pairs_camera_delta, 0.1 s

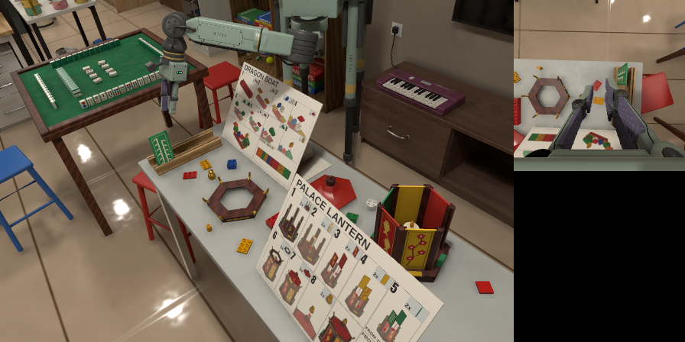R -272 -202 1228, -17 88 45, -60 -46 66, 20. Base. Camera 891, -11 -75 -65

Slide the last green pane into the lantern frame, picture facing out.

position x=-48 y=-7 z=+18 rotation rx=+6.0 ry=+5.6 rz=-4.8 | base forward=+0 left=+0 turn_left=+0.0
